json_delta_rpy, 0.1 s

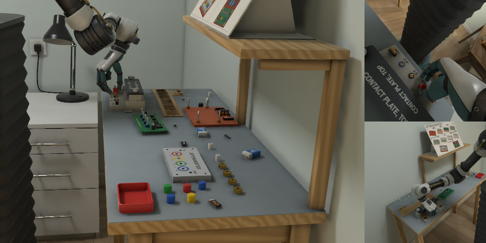R 306 -398 44, 3 -19 -98, -50 85 -18, 26, tips 14 23 126, 24 64 125, 6 64 125, -10 40 66, -21 39 60. Base. Camera -1392 -639 474, 95 -1 -31, 0 -100 4

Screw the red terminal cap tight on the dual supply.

{"arm": {"position": {"x": -2.9, "y": 2.2, "z": -0.3}, "grip": 0.19, "thumb": {"thumb_x": -0.2, "thumb_y": 1.1, "thumb_z": -0.6}}}
